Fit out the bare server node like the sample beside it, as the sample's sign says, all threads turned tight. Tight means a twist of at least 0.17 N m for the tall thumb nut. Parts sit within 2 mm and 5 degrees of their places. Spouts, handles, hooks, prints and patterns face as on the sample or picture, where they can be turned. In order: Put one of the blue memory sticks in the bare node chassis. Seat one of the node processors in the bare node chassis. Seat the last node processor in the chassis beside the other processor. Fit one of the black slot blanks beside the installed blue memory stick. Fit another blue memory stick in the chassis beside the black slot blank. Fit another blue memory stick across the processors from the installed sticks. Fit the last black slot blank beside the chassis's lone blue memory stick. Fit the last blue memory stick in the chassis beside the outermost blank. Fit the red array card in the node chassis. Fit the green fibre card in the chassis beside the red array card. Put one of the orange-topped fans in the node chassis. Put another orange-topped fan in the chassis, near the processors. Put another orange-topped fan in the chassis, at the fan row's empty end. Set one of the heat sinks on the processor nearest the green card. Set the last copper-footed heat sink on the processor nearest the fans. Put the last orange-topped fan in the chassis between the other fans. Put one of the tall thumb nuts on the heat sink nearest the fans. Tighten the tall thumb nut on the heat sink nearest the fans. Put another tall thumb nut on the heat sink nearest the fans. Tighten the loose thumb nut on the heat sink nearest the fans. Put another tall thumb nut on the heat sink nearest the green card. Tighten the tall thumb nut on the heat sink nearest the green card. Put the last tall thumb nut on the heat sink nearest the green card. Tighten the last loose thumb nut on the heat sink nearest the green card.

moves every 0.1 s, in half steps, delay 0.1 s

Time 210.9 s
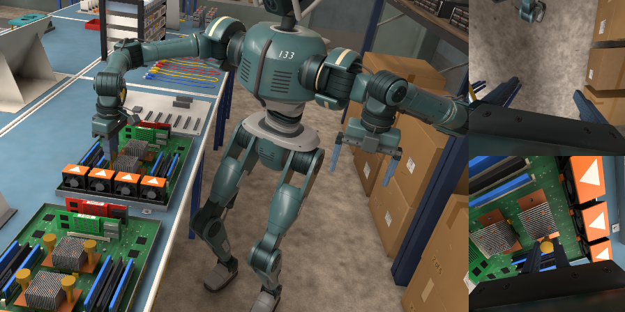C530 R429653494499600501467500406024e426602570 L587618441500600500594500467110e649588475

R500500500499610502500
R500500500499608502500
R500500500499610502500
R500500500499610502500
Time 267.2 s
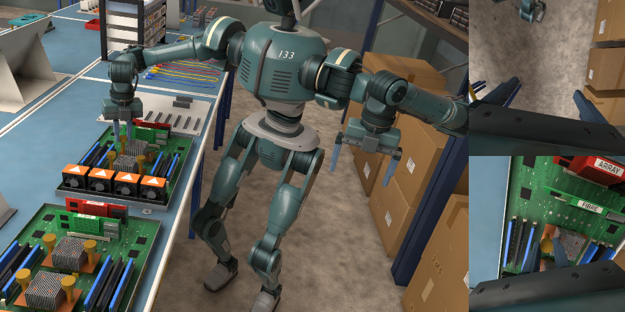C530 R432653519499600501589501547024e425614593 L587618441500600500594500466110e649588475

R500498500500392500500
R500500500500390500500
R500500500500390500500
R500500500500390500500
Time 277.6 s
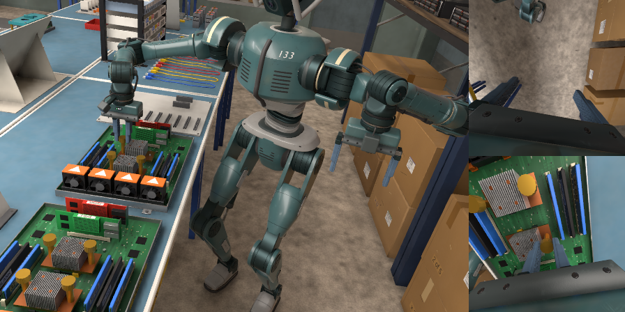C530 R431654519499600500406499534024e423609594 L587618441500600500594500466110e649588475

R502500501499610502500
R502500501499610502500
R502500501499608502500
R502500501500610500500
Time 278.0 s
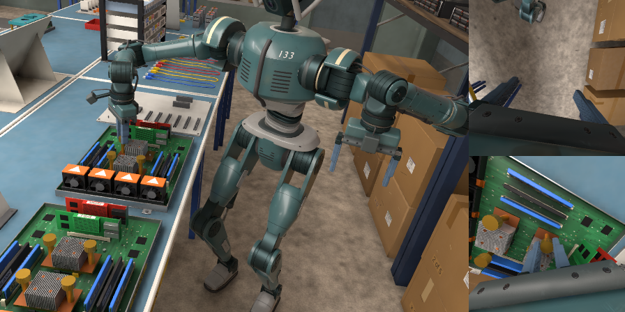C530 R431654519498600500452499588024e424610594 L587618441500600500594500466110e649588475

R502500501500610500500
R502500501497610500500
R503500500497612500500
R500500500500606500500
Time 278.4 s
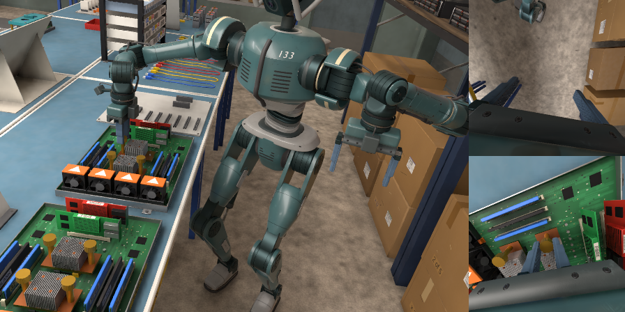C530 R432654519498600500531501595024e424612594 L587618441500600500594500467110e649588475

R500500500500566500500
R499500502500526500500
hold
hold
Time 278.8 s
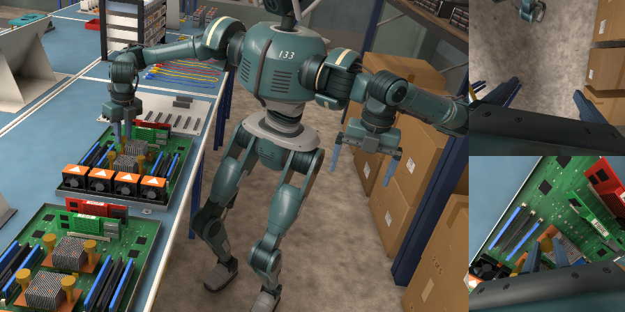C530 R432654519498600500565501576024e425613593 L587618441500600500594500467110e649588475

R500500500500502500510
R500500500500502500508
hold
hold
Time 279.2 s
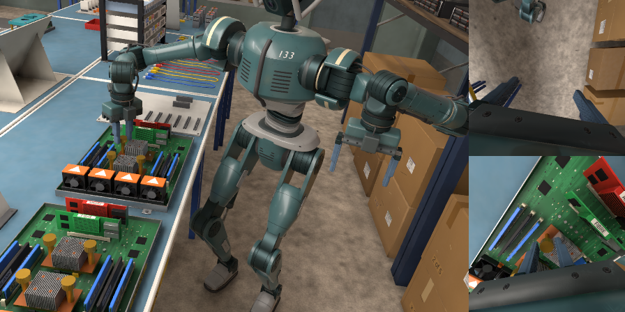C530 R432654519498600500566501575032e425613593 L587618441500600500594500466110e649588475

R500494500
R500484500
R499470504500498500500
R496454512500494500500
R490450537500486500505
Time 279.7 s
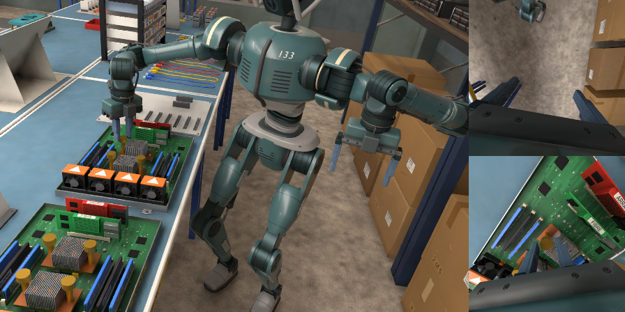C530 R431649520498600500565501576032e424611593 L587618441500600500594500466110e649588475

R483458574500474500500
R477472602498466499500
R475482613498462499500
R474488617501460498500
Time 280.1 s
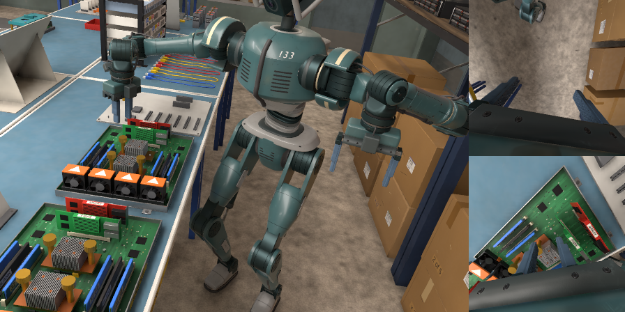C530 R427641538498600499548502588037e425602615 L587618441500600500594500466110e649588475

R474492617503458500500
R473496619500458500500
R473498619500460500500
R473500619501460498500e577420591
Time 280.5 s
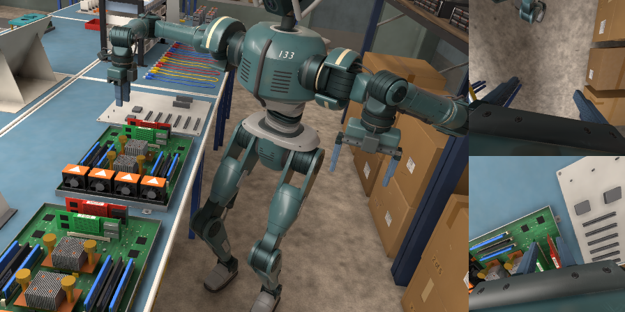C530 R421640564499600499518501598037e437584641 L587618441500600500594500466110e649588475

R471502618501458498500
R470504619500458500500
R472508620502460501500
R473510619502460501500
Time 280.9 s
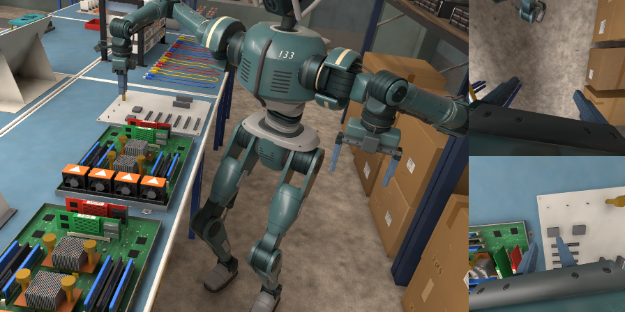C530 R415641590500600499487501599037e455571655 L587618441500600500594500467110e649588475

R471514618502458501500e562482533
R472518616500458500500
R474522610500460500500
R478526595502466501500
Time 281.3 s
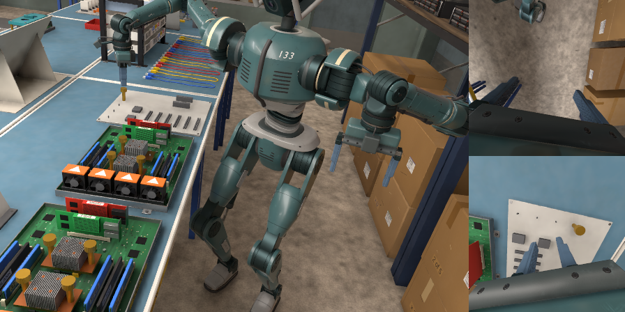C530 R410644612500600499461501592037e465568661 L587618441500600500594500467110e649588475

R483532574502474501500
R489532546502484501500
R495526521502492501500
R498518506
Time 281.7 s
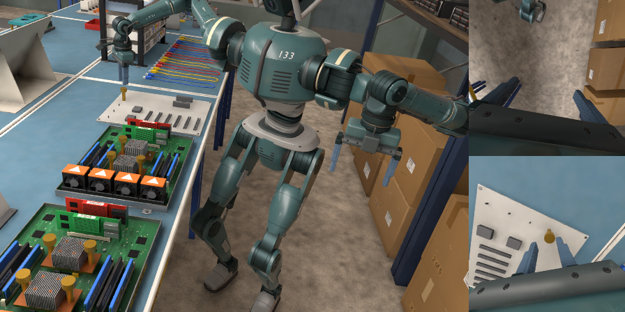C530 R406651629500600500444500583037e468569663 L587618442500600500594500466110e649588475

hold
hold
hold
R500508500501500498500
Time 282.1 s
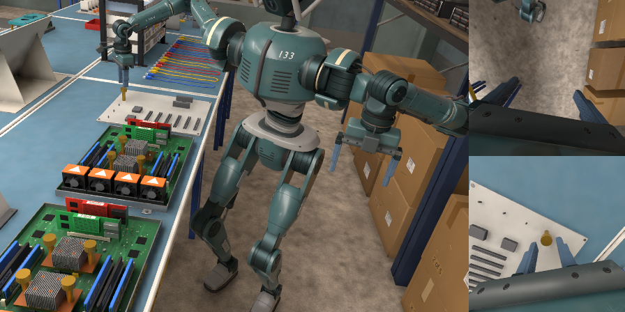C530 R406653630500600500443500582037e468569662 L587618441500600500594500467110e649588475

R500518500
R500524500
R500526500
R500522500
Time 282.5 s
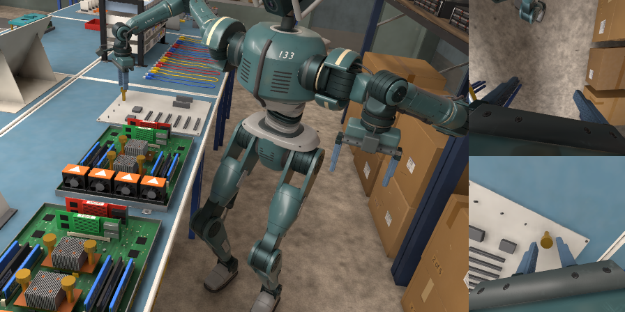C530 R406656630500600500443500582037e466570662 L587618441500600500594500466110e649588475

R500514500500500500463e494512501
R500506500
hold
hold
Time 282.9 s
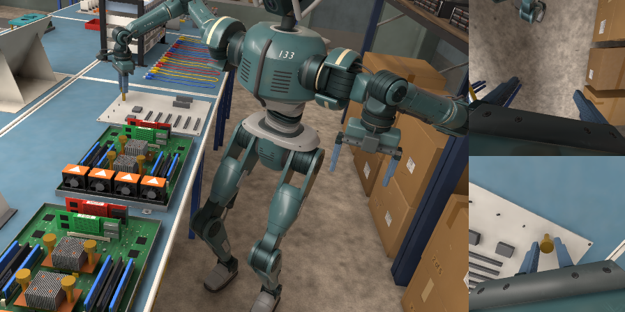C530 R406659630500600500443500582024e465571662 L587618441500600500594500466110e649588475

R500498500
R500490500
R501478498500498500500
R504458491500490500500
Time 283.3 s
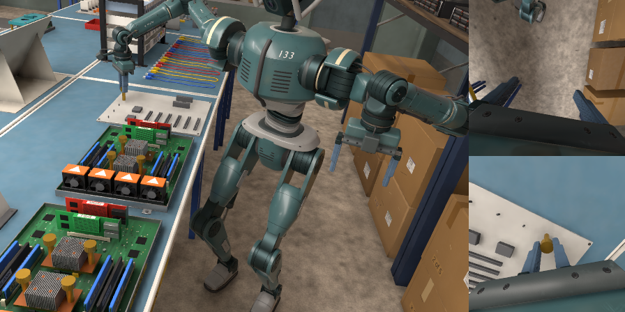C530 R406658630500600500443500582024e466571662 L587618441500600500594500466110e649588475

R507442480500480500500
R518436459500458500500
R526436437501434498500e506498502
R530446425501420498500
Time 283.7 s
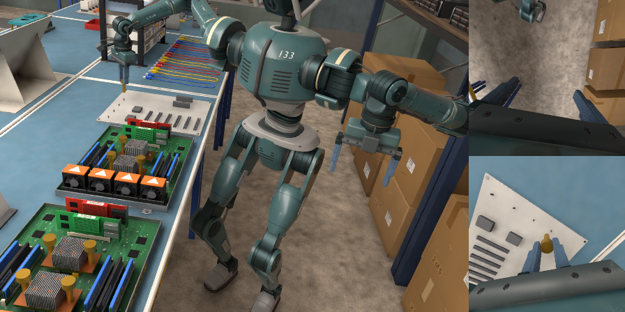C530 R409645623500600501425500566024e469569663 L587618442500600500594500467110e649588475

R535458419498414499500
R536466417498410499500
R534472416498410499500e467520491
R534478416498410499500
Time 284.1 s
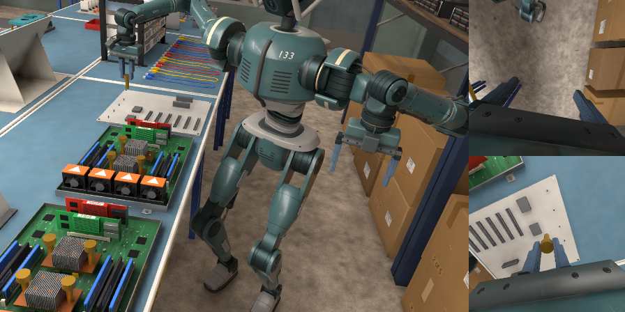C530 R415637608500600501401500514024e466569662 L587618441500600500594500466110e649588475

R534480416498410499500
R536484417500410500500
R536488417500410500500
R536490417500410497500
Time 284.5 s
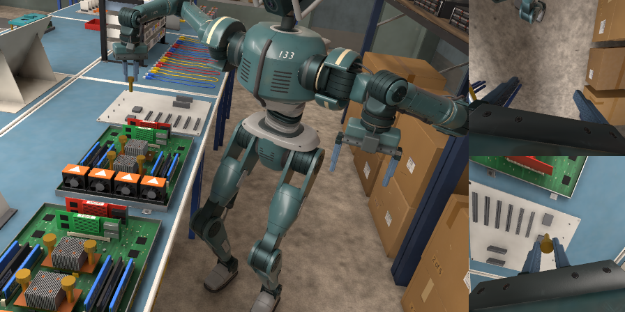C530 R423632589499600501415500447024e456575657 L587618441500600500594500466110e649588475

R534492416500410497500
R534494416498410499500
R536496417498410499500
R536498417498410499500
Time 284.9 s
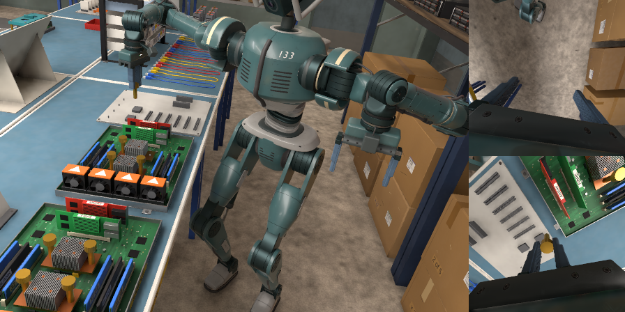C530 R432630568500600500477500403024e436586640 L587618441500600500594500466110e649588475

R533500418498410499500
R534504416498410499500e450548402
R536506417498410499500e461542397
R536510417499410502500e469534396
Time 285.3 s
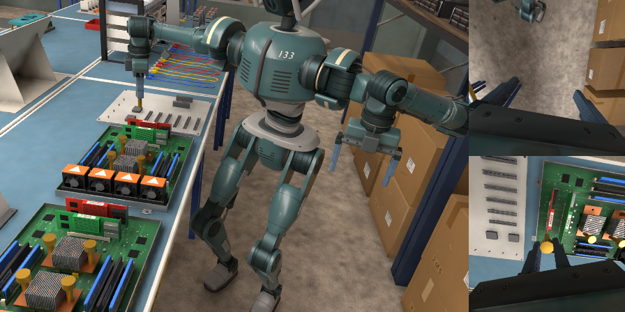C530 R439630550500600500544500410024e425597618 L587618441500600500594500466110e649588475

R536514417497410500500e480526399
R536518417498412499500e486512408
R535524419498412499500e492500412
R532536422498414499500e499508417
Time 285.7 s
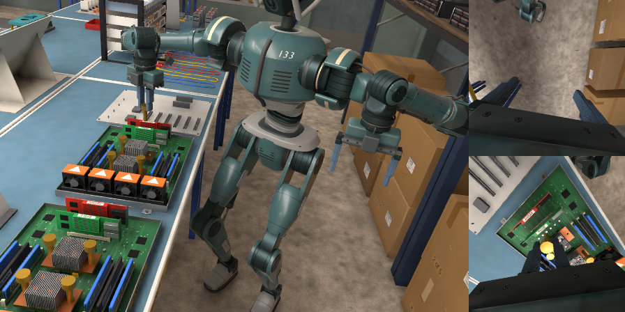C530 R446633534500600500587500451024e422601602 L587618441500600500594500466110e649588475

R529546430497422500500e505520429
R521556451497446500500
R513558472498468499500
R505546489500486500500
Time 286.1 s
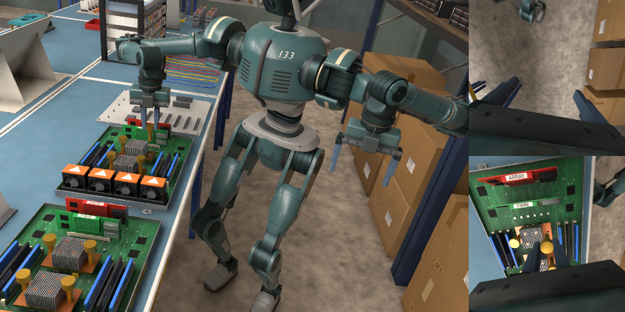C530 R452643519500600500600500504024e423604587 L587618441500600500594500467110e649588475

R501528498
R500512500
hold
hold
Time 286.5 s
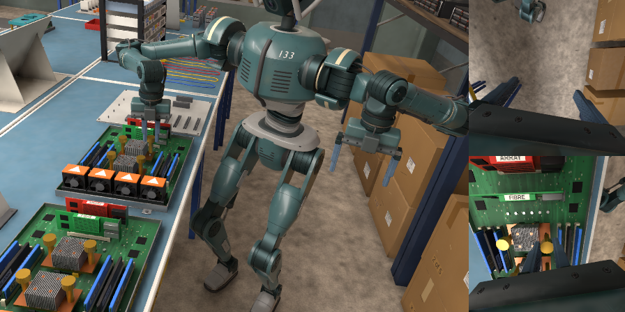C530 R453650517500600500599500510024e423607586 L587618441500600500594500466110e649588475

hold
R499504502499488502500
R499508502500480503500
R500510500500486503500
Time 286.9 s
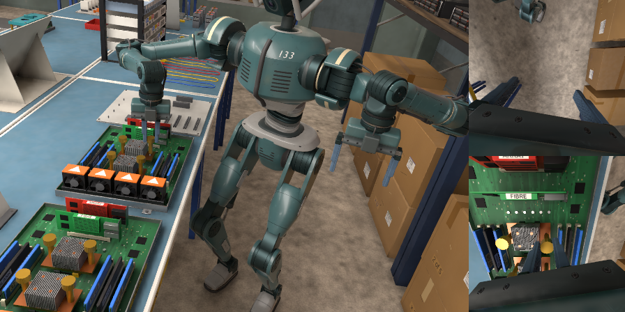C530 R453651518499600500598501518024e423607586 L587618441500600500594500467110e649588475

R498510499
R500512500
R500510500
R500506500
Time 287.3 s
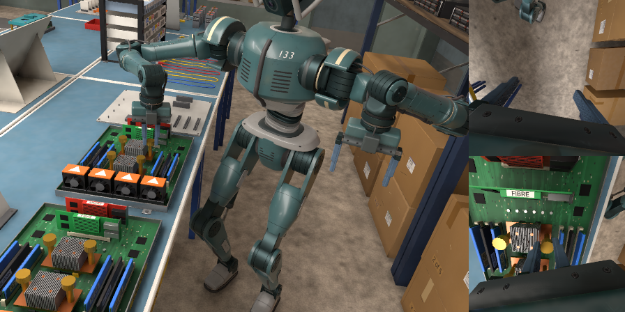C530 R453653517498600500598502520024e424608586 L587618442500600500594500466110e649588475

hold
hold
R502504501500546500500
R502502501500590500500
R500502500500606500500
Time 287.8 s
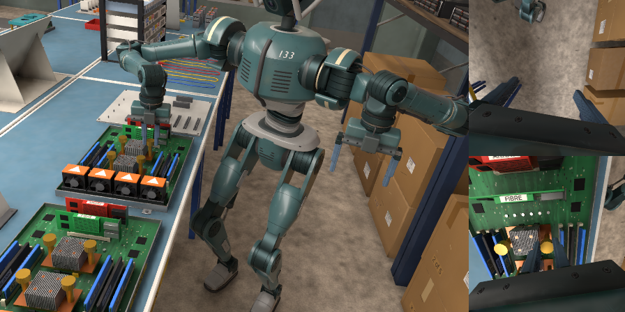C530 R453653517498600500599502487024e424609586 L587618441500600500594500467110e649588475

R500502500500610500500
R500502500499610502500
R500502500499610502500
R500502500499610502500
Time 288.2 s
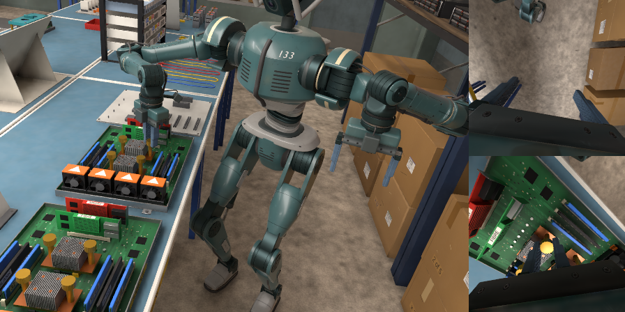C530 R453653517499600500566501425024e424610586 L587618441500600500594500467110e649588475

R500502500499608502500
R500502500500608500500
R500502500500608500500
R500502500499610502500
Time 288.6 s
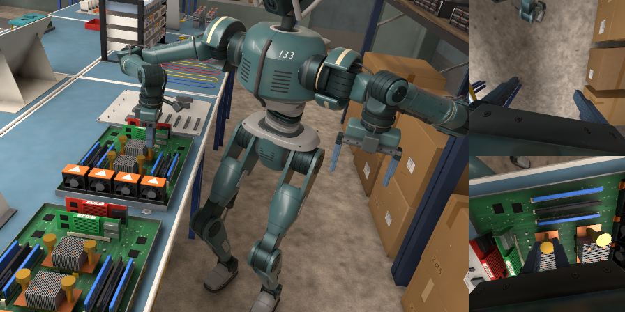C530 R453653517499600500490500401024e425612586 L587618441500600500594500467110e649588475

R500502500499610502500
R500502500499608502500
R500502500499608502500e496490502
R500502500499608502500
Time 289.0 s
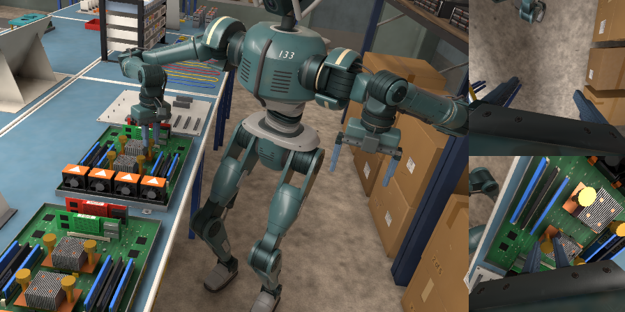C530 R453653517499600500414499449024e425613585 L587618441500600500594500466110e649588475

R500502500499608502500
R500502500499610502500
R500502500499610502500
R502502501499608502500e496490502
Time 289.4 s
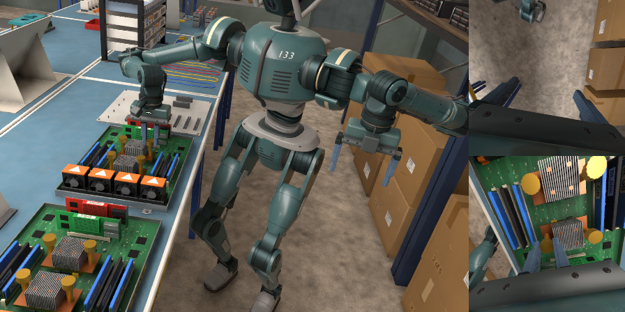C530 R453653517499600500404499528024e426615585 L587618441500600500594500466110e649588475

R502502501499608502500
R502502501499608502500
R502502501500608500500
R502502501500608500500e501500498
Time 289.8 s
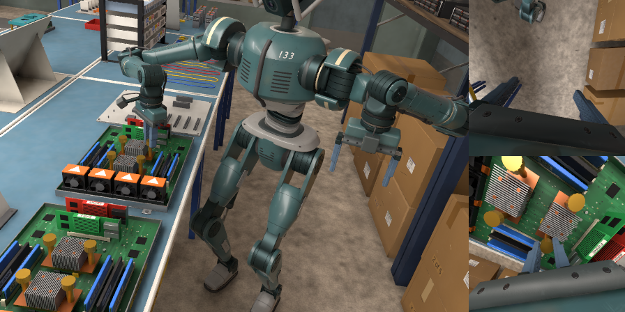C530 R453653517499600500455499589024e425615586 L587618441500600500594500467110e649588475

R502502501500608500500e497488500
R502502501500610500500
R502502501500610500500
R502502501500608500500
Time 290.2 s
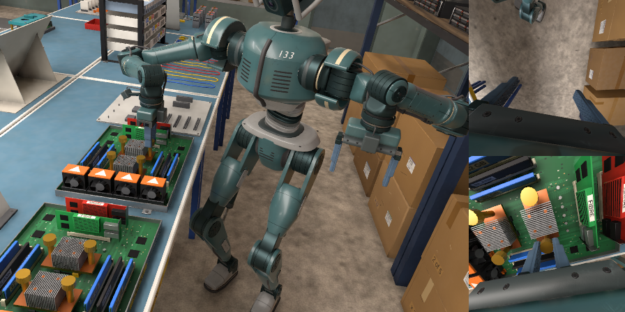C530 R453653517498600500526500597024e425613586 L587618441500600500594500466110e649588475

R502502501500600500500
R502502501500562500500
R500502500500522500500
hold
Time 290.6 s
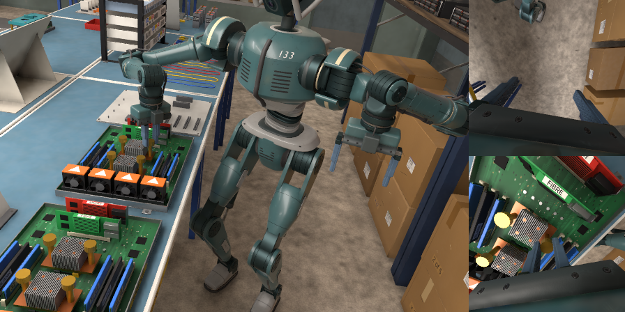C530 R453653517499600500575501566024e426616586 L587618441500600500594500466110e649588475

hold
R500502500500454500510
R500502500500408500507e494484501
R500500500500392500500
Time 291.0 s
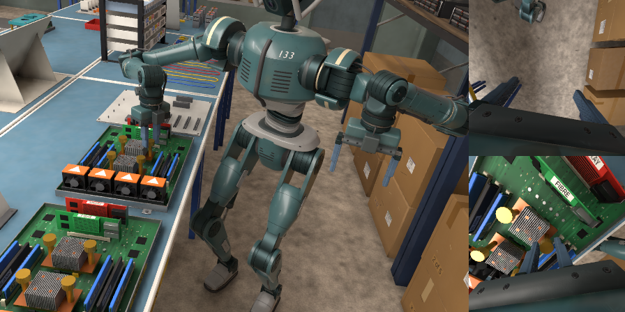C530 R453654517499600500558500582033e426615586 L587618441500600500594500467110e649588475

R500498500500390500500
R500498500500390500500
R501500498500390500500
R501500498500390500500
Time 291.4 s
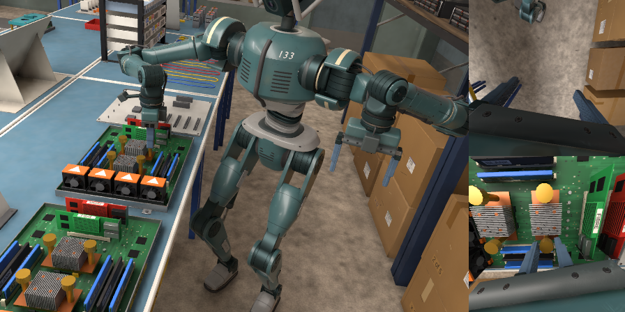C530 R453653517498600500479499598031e425612586 L587618441500600500594500467110e649588475

R500500500500392500500
R499500502500392500500
R500500500501390498500
R500500500501390498500
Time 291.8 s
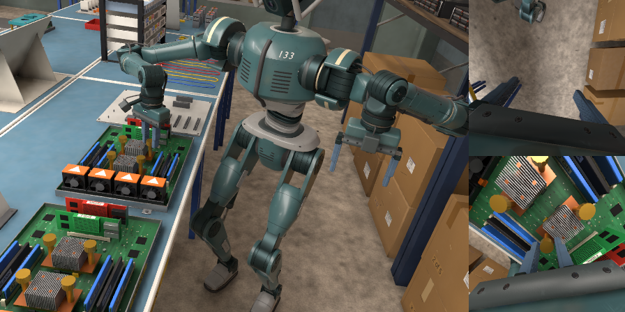C530 R453653517498600500414499551031e424611586 L587618441500600500594500466110e649588475

R500500500500390500500
R500500500500390500500
R500500500500390500500e497486500
R500500500500392500500
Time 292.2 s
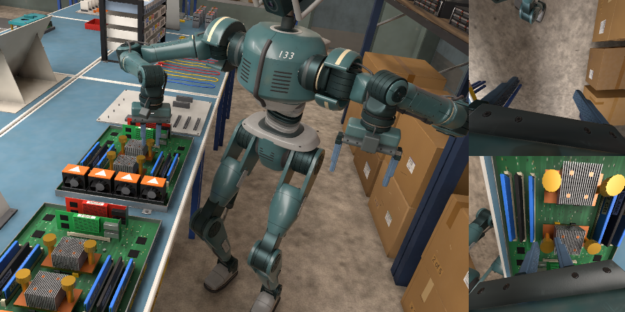C530 R453653517499600500405499470031e424609586 L587618441500600500594500466110e649588475

R500500500500392500500
R500500500500390500500
R500500500501390498500
R500500500501392498500
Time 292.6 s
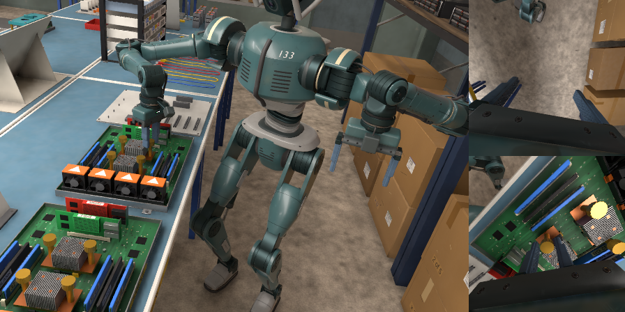C530 R453653517498600500458499409031e423607586 L587618441500600500594500466110e649588475

R500500500500392500500
R500500500500390500500
R500498500500390500500
R500498500500390500500
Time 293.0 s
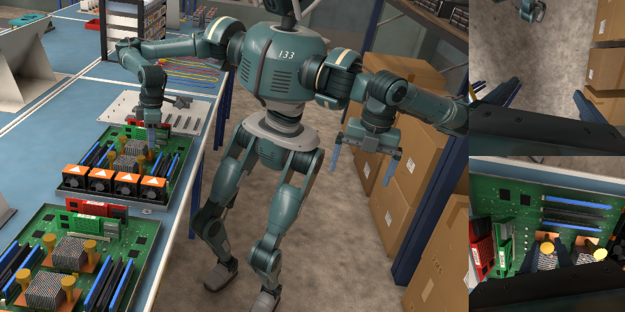C530 R453653517498600500547501412031e423605586 L587618441500600500594500467110e649588475

R500500500500392500500
R500502500500392500500e498488499
R500500500502390501500
R500498500500390500500
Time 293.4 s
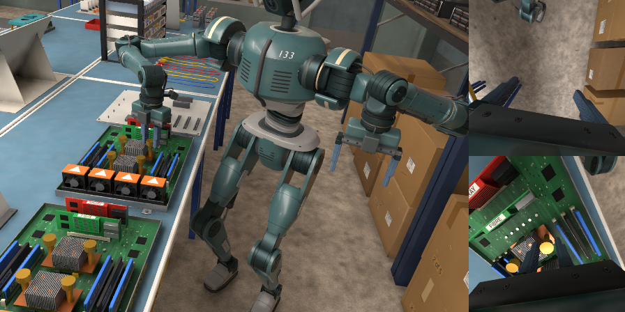C530 R453653517498600500594502465031e423604586 L587618441500600500594500467110e649588475

R500500500501406498469
R500500500500482500500
R500500500500564500500
R502500501500602500500
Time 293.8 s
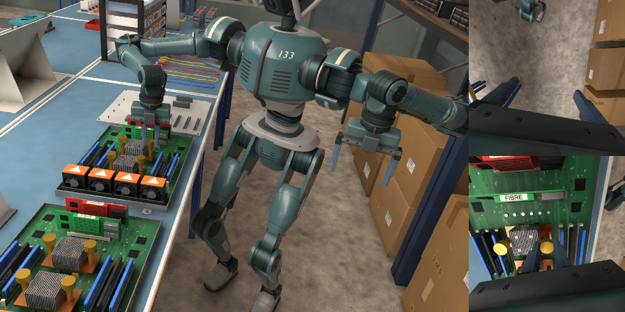C530 R453653517499600500600501491024e423603586 L587618441500600500594500467110e649588475

R500500500500610500500
R500500500500610500500
R500500500500610500500
R500500500500610500500
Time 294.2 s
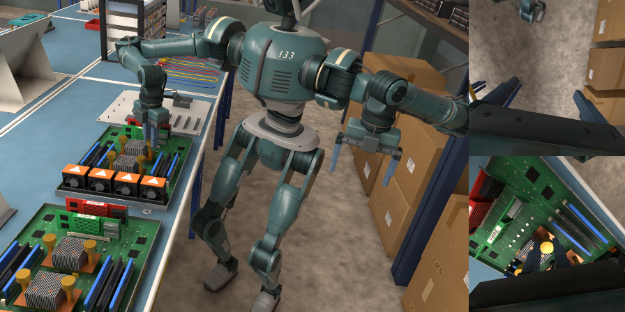C530 R453653517499600500560501420024e423605586 L587618441500600500594500466110e649588475

R500500500499610502500e500500500
R500500500499610502500
R500500500500610500500
R500500500500610500500
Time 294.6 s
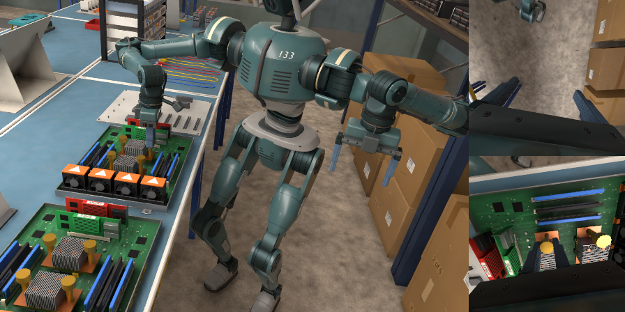C530 R453653517499600500492500400024e423605586 L587618441500600500594500467110e649588475

R500500500500610500500
R500500500502610501500
R502500501500610503500
R500500503499610502500
